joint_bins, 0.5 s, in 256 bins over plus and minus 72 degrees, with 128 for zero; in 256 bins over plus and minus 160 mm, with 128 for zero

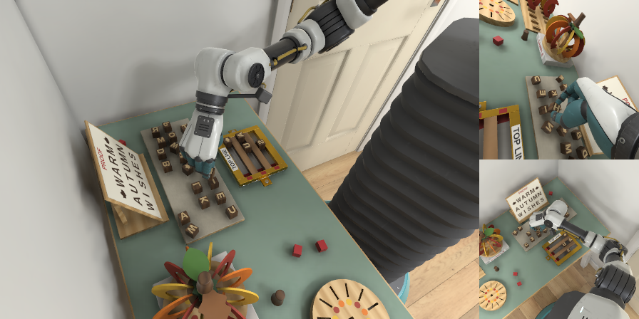R joints 2 36 95 53 -63 -29, 442 -376 75, -1 -1 -100, 87 49 -1, 6, tips 16 32 124, 16 61 125, 7 44 65, -10 41 58, -22 40 52. Torso joints 438. Base. Camera 707 -90 597, -50 -38 -78, -68 73 8

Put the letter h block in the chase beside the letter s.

74 128 169 59 146 229 0 128 128 128 128 128 128 128 129 128 128 129 127 128 129 127 128 128 128 128
